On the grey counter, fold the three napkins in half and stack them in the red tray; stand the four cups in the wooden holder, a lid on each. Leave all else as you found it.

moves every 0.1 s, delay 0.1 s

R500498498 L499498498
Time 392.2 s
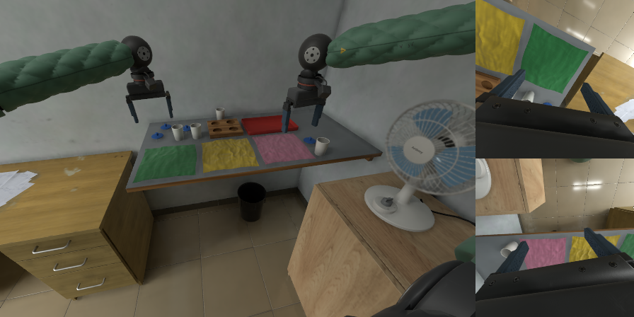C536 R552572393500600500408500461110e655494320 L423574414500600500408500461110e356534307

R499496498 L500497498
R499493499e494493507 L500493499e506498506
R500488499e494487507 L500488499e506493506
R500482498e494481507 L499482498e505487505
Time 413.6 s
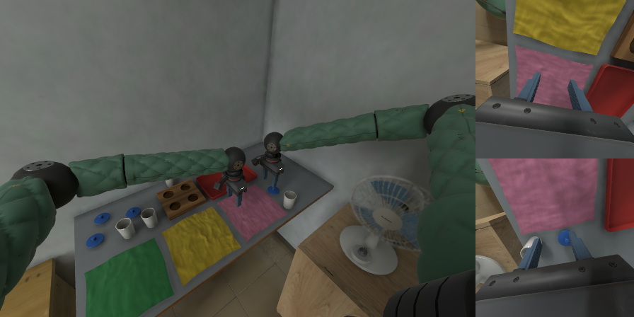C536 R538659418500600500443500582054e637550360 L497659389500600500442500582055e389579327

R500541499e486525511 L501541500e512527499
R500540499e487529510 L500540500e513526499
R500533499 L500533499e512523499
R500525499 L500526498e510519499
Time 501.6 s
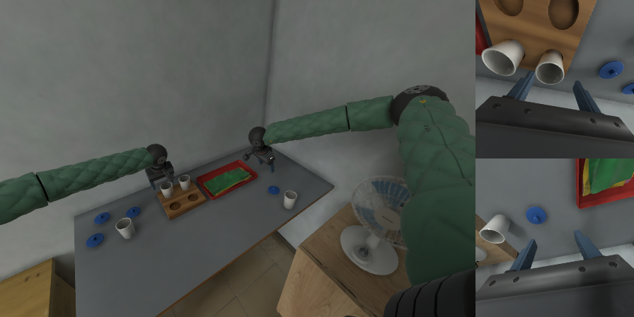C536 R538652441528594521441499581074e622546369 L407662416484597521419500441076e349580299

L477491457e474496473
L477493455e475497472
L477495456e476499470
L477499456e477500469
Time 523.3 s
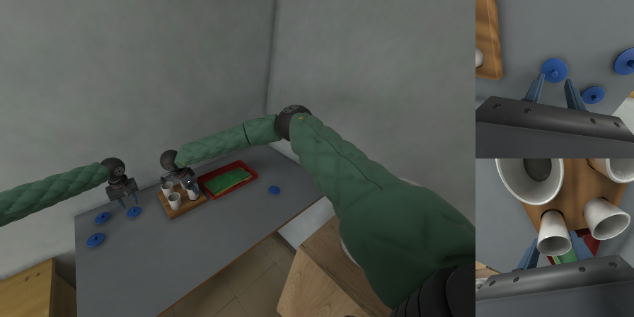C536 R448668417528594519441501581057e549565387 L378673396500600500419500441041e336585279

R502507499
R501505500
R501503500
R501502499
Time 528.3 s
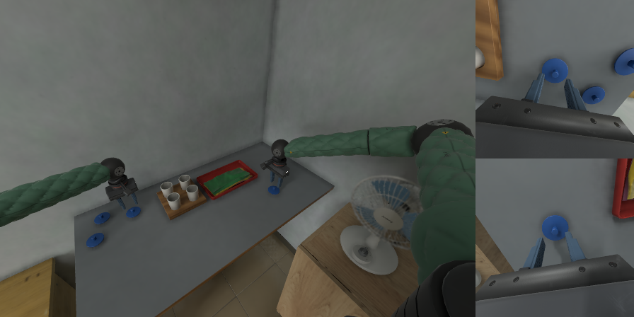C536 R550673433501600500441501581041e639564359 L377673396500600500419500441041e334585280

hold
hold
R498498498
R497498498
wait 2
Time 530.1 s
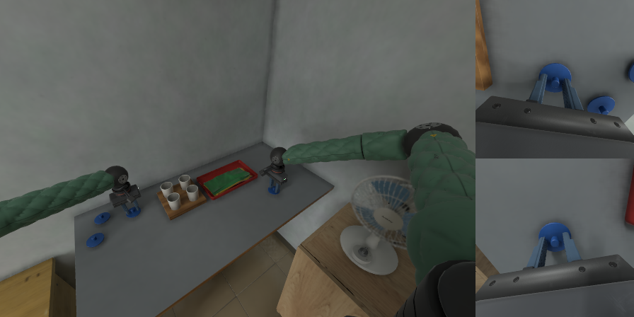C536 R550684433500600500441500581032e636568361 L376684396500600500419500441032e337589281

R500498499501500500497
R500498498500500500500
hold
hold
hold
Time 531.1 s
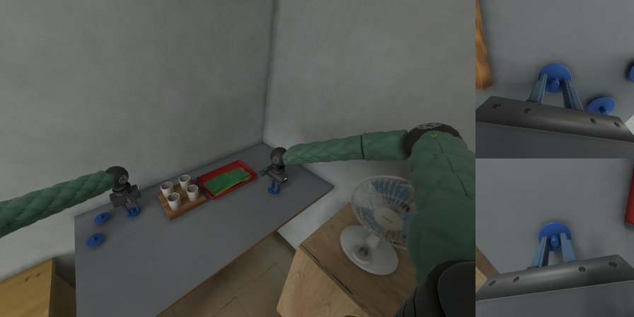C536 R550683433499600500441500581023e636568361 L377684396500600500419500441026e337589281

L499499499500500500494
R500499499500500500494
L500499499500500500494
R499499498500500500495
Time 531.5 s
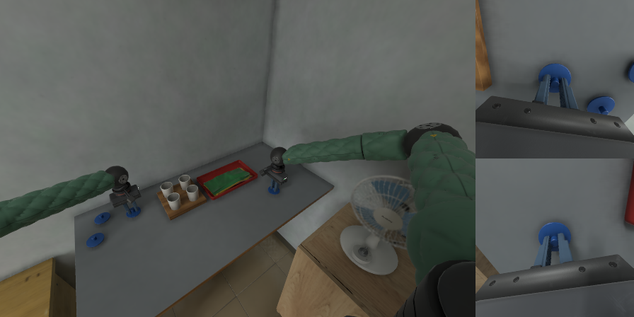C536 R550683433499600500441500581015e636568361 L376683396500600500419500441015e337589281

L500500498500500500495
hold
L500500498500500500495
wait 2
L500491499
L501481499
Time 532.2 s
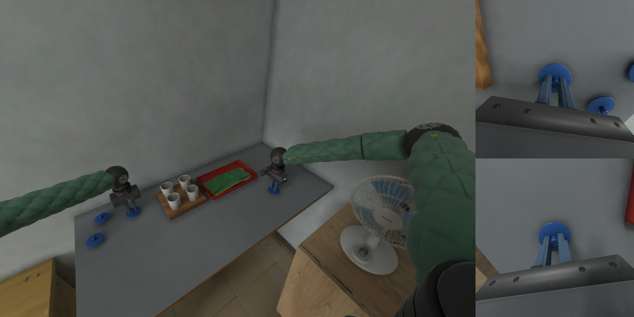C536 R550683433499600500441500581014e636568361 L376683396500600500419500441014e336589281

L501472500
L502470500
L505469503e504490509
L510472506e508491514
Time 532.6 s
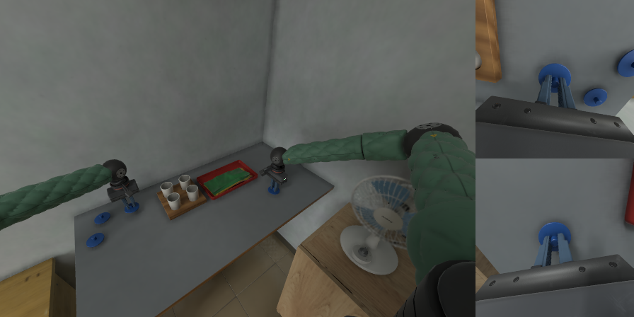C536 R550683433499600500441500581014e636568361 L377672397500600500419500441014e335584281

L517472511e512490519
L524471516
L529475520
L533479522
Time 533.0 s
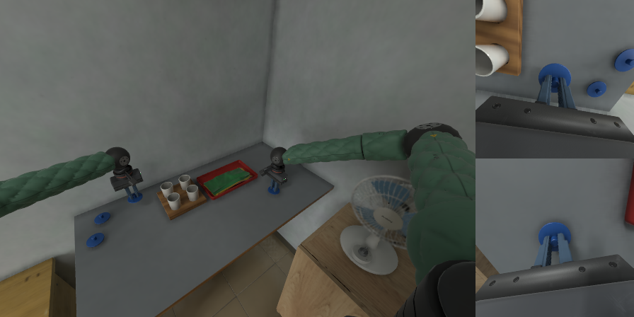C536 R550683433499600500441500581014e636568361 L386661403500600500419500441014e340579289

L532487521
L532493522e530503531
L533497523501500500500e533502533
L534498523e535504533
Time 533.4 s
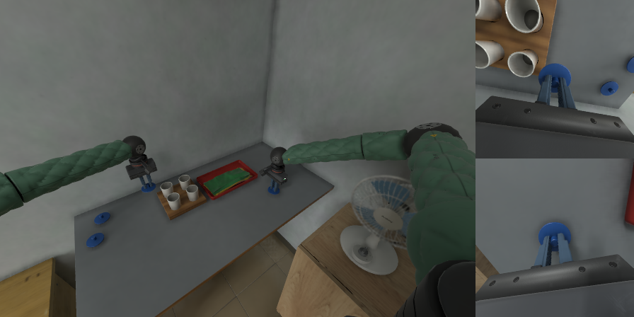C536 R549683433499600500441500581014e636568361 L400656413500600499419500441014e350579300

L536498523e538506533
L536498524e541505534
L534498523
L532498521
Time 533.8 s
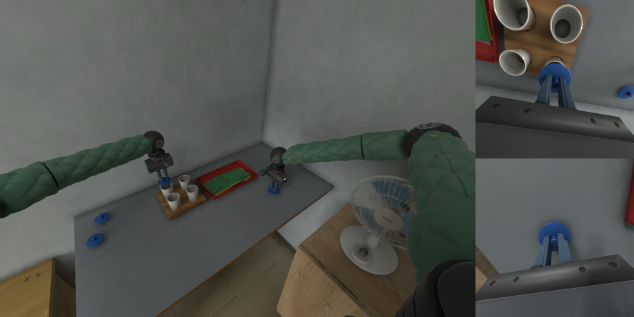C536 R549683433499600500441500581014e636568360 L415656424500600500419500441014e363579311

L526498517
L522498515
L517502511
L514505508
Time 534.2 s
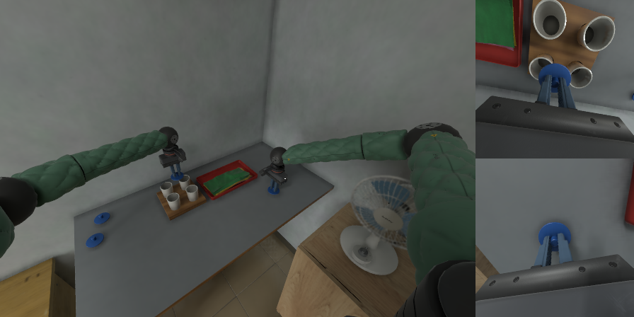C536 R549683433499600500441500581014e636568360 L427656432500600500419500441014e373581318

L509507506
L507507504
L503504501
hold
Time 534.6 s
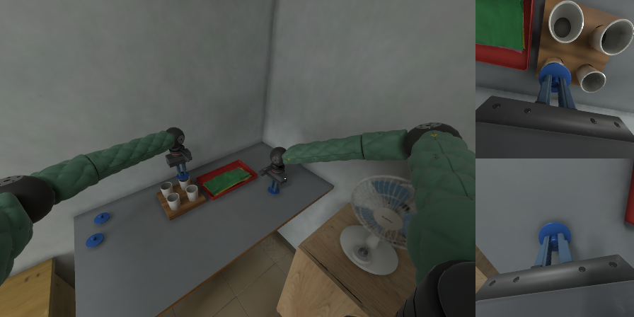C536 R549683433499600500441500581014e636568360 L431660434500600500419500441014e377583320

hold
hold
L500500498e513502507
L500503498
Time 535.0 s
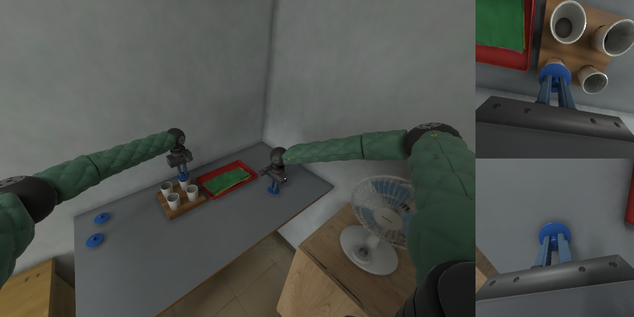C536 R549683433499600500441500581014e636568360 L431660434500600500419500441014e377582320

L499504499
L499504498
L499503498
L499503499
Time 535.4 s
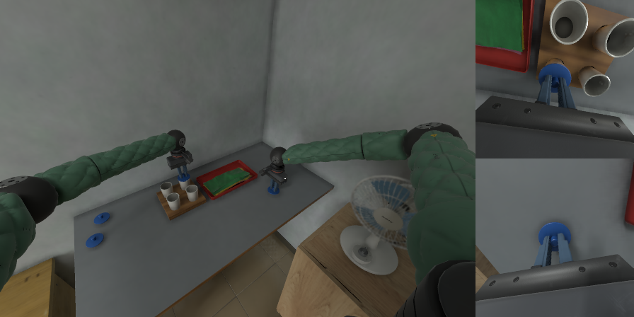C536 R549683433499600500441500581014e636568360 L431663434500600500419500441014e377583320

L500503499
L500502498
hold
L499500498
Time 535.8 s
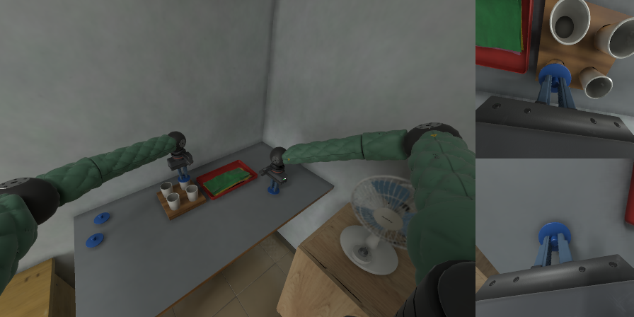C536 R549683433499600500441500581014e636568360 L431664435500600500419500441014e378584320

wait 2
L499501499
L499503499
L499505498
L499507498
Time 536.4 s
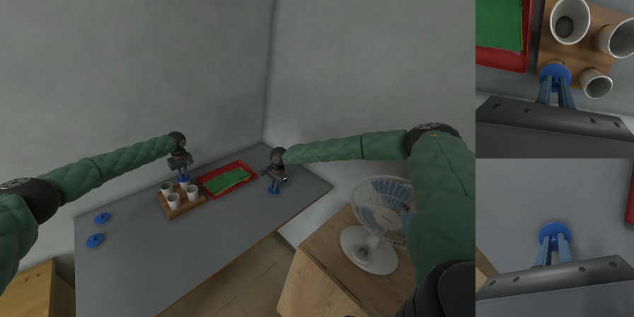C536 R549683433499600500441500581014e635568361 L430664435500600500419500441014e378584320

L499509498
L499511498
L499512498
L499513498
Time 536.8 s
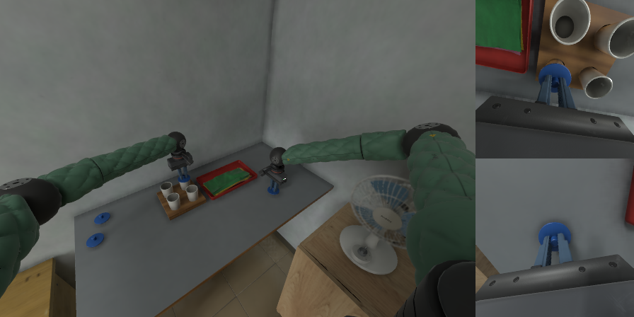C536 R549684434499600500441500581014e635568362 L430664436500600500419500441014e378585321

hold
hold
L499510498
L499507498
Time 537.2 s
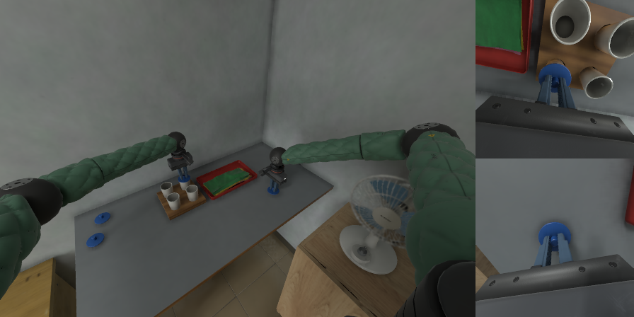C535 R548684434499600500441500581014e635568362 L430664436500600500419500441014e379585322

L499504498
L499500497
L499498497
L499496498
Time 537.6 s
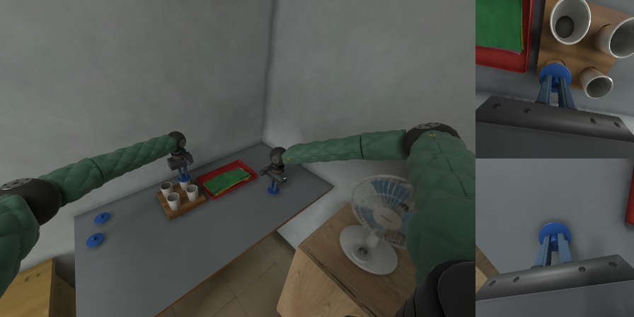C536 R549683433499600499441500581014e635568361 L430664435500600500419500441014e378585320

L500495498
hold
hold
hold
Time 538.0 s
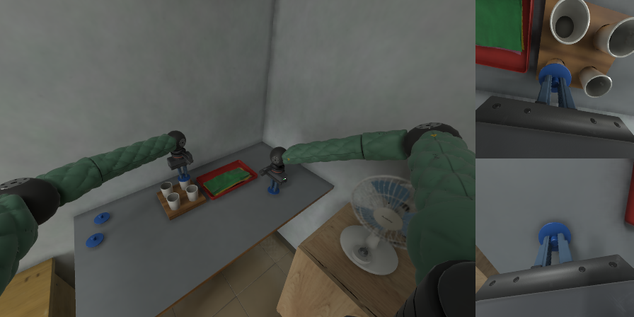C536 R549683433499600500441500581014e636568360 L431663435500600500419500441014e378584320

R500499499 L499496498
L499495498
L500494498e511499506
L500495498
hold
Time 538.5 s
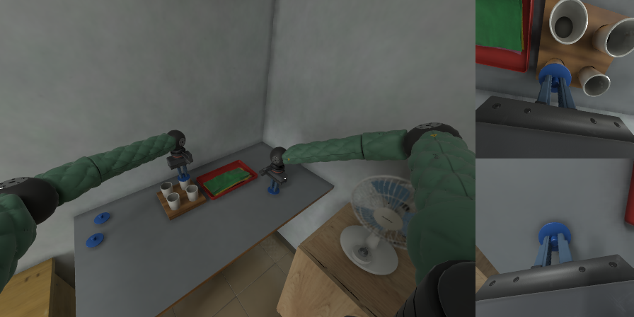C536 R549683433499600500441500581014e636568360 L431662434500600500419500441014e377582320

L499500498
L499502498
L500503498
L500504499
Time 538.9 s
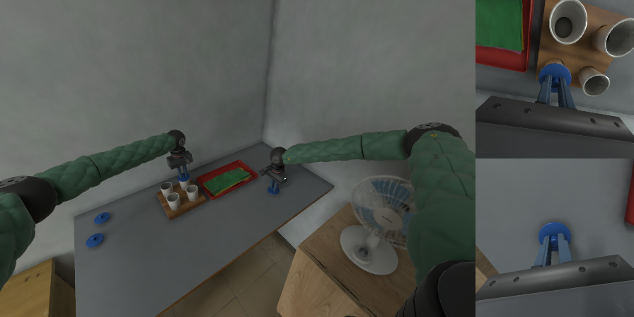C536 R549683433499600500441500581014e636568360 L430663434500600500419500441014e377583320

L500505499
L499505498
L499507498
L499510498
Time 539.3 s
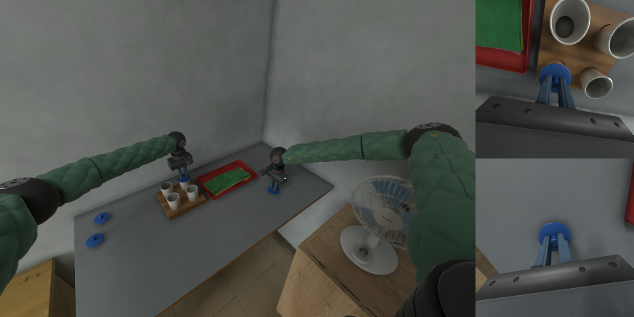C536 R549683433499600500441500581014e636568360 L431664435500600501419500441014e378584320

L499514498
L499516498
L499518498
hold
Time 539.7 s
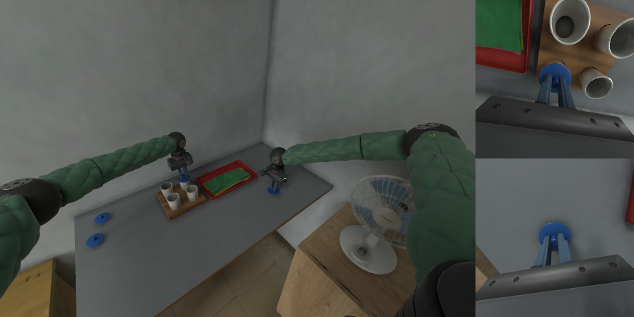C535 R549684434499600500441500581014e634568362 L430664436500600501419500441014e379585322

hold
hold
L499515497
L499511497
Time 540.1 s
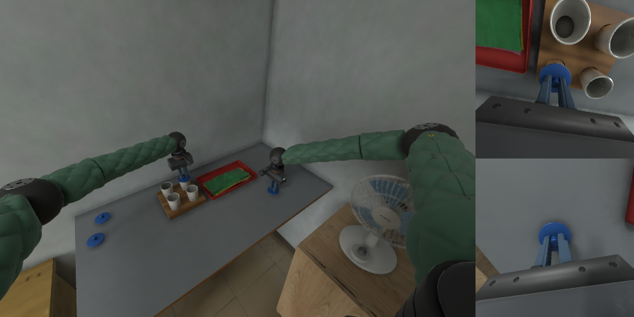C535 R548684434499600500441500581014e634568363 L430664437500600500419500441014e379585323

L499505497
L499500497
L499497497e507498504
L500494497e509497506
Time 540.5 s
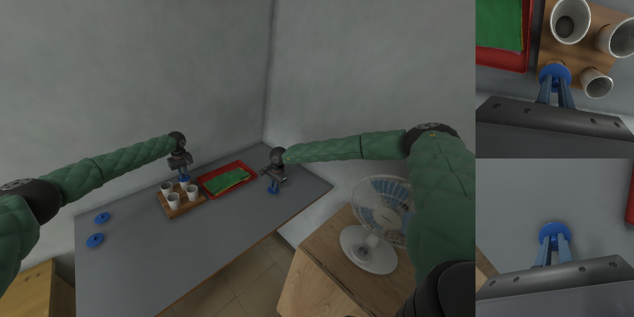C536 R549683433499600499441500581014e635568361 L431664435500600500419500441014e378584321

L500494497
hold
hold
hold
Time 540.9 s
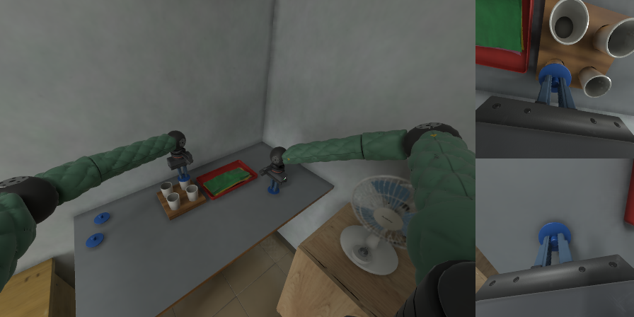C536 R549683433499600500441500581014e636568360 L431663434500600500419500441014e378583320

L499499498
L499501499
L500502499
L500502498
hold
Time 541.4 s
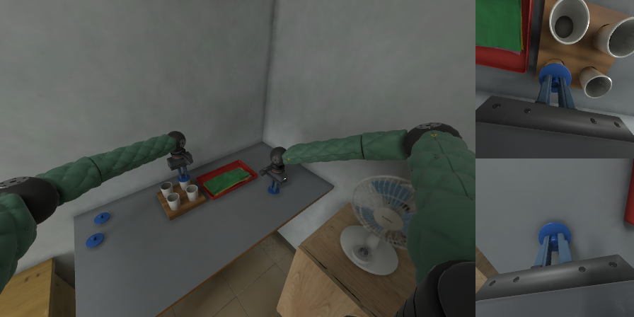C536 R549683433499600500441500581014e636568360 L431664434500600500419500441014e378584320

hold
L499500498500500500518
hold
hold
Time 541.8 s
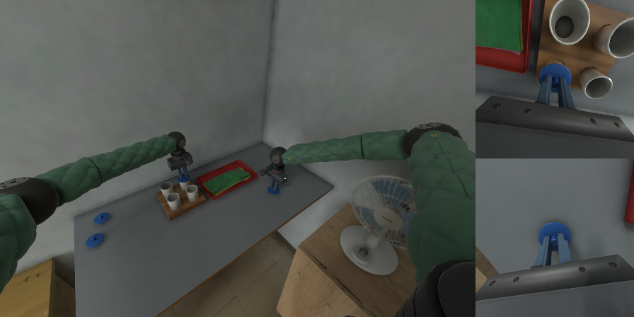C536 R549683433499600500441500581014e636568360 L430664434500600500419500441029e377584320

L500499499
hold
hold
hold
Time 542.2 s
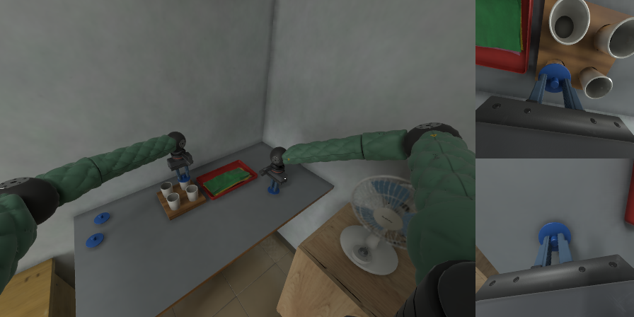C536 R549683433499600500441500581014e636568360 L431664434500600500419500441032e378584320

L499491498
L499483498
L498480498
L497483497
